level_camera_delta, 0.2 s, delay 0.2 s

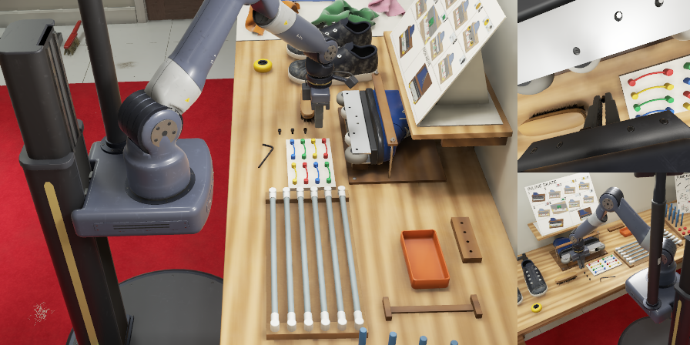R 120 1106 1567, -1 100 -1, 0 -1 -100, 9. Base. Camera 1144, -2 63 78, 100 4 0

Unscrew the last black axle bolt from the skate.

R500519500500500500491 B500500500
